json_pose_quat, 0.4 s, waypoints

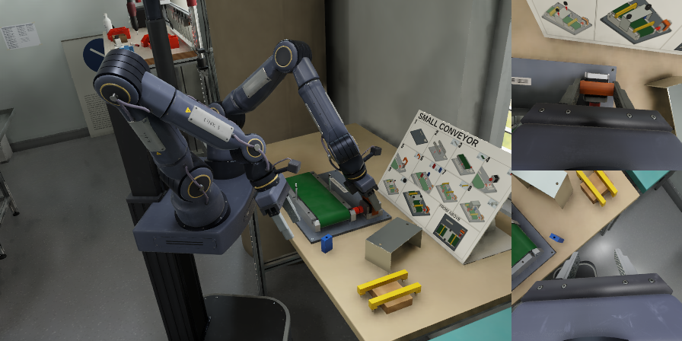R 340 -273 173, 41 -10 -91, -10 -99 6, 66. L 545 24 54, 36 20 -91, 50 -87 1, 57. Base. Camera 476 -1103 789, -22 85 -47, 98 19 -11
{"right": {"position": [0.340, -0.273, 0.173], "rotation": [0.040, 0.975, -0.042, 0.213], "gripper": 0.066}, "left": {"position": [0.545, 0.024, 0.054], "rotation": [0.049, -0.945, -0.252, -0.205], "gripper": 0.057}, "base": [0.000, 0.000, 0.000]}

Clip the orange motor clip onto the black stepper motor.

{"right": {"position": [0.340, -0.272, 0.173]}, "left": {"position": [0.546, 0.025, 0.047], "rotation": [0.052, -0.945, -0.251, -0.204], "gripper": 0.047}}
